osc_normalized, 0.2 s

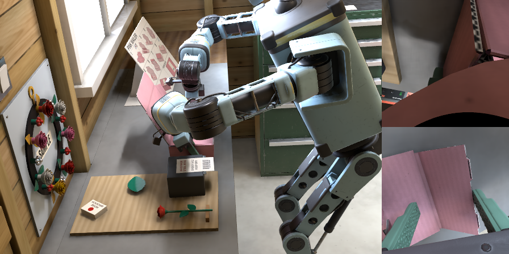R 427 -192 54, -1 -41 -91, -1 -91 41, 73. L 405 130 25, -45 1 -89, -1 -100 0, 9. Base. Camera 297 1536 920, 8 -87 -48, -100 -4 -8

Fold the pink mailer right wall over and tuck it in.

[0.000, 0.078, 0.024, -0.076, 0.002, 0.000, -0.31, 0.000, 0.000, 0.000, 0.000, 0.000, 0.000, 1.00, 0.000, 0.000, 0.000]
